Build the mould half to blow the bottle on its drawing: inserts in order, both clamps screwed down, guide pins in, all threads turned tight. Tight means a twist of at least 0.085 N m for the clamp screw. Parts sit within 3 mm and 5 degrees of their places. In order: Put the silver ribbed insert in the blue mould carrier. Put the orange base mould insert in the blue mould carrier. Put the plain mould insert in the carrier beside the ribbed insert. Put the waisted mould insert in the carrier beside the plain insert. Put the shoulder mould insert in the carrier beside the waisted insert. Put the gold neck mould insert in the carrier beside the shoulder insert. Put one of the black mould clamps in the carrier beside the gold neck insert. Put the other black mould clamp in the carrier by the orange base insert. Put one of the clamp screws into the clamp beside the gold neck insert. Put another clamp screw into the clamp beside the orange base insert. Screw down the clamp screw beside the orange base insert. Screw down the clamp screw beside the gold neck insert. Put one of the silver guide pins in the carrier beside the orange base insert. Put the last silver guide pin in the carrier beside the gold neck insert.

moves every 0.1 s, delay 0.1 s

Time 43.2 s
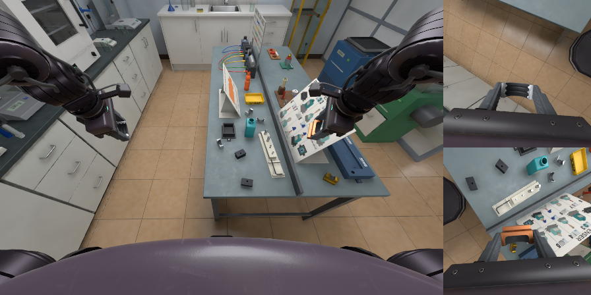C553 R579587336505594534532467589056e629525260 L423587335495594534534534412055e380526258 E500553

B500451500
B500448500
B500446500
B500443500
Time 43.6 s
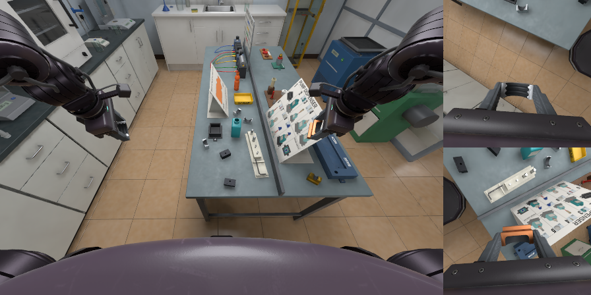C553 R579587336505594534532467589056e629525260 L423587335494594534534534412055e381526258 E500553

B500441500
B500440500
B500438500
B500436500
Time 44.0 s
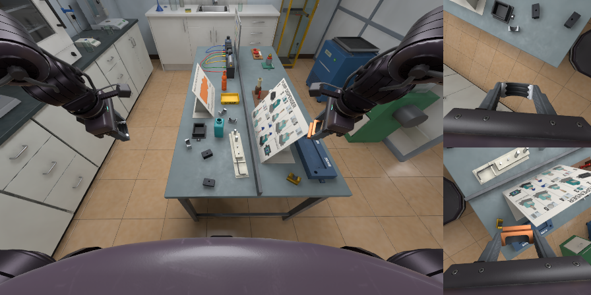C553 R579587336504594534532467589056e630525260 L423587335494594534534534412055e381526258 E500553

B500436501
B500435500
B500434500
B500434500
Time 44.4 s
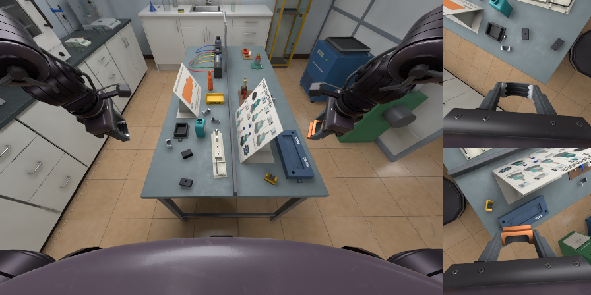C553 R579587336504594534532467589056e630525260 L423587335494594534534534412055e381526258 E500553

B500434500
B500434500
B500435500
B500435500
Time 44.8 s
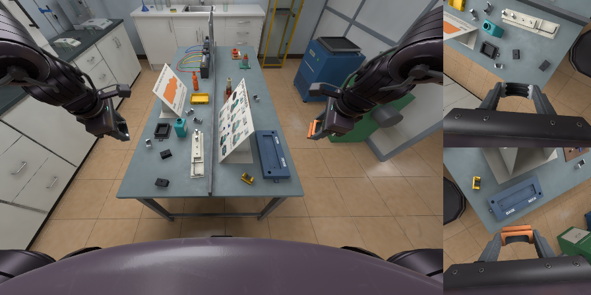C553 R579587336504594534532467589056e629525260 L423587335494594534534534412055e381526258 E500553

B500437500
B500439500
B500440500
B501441500
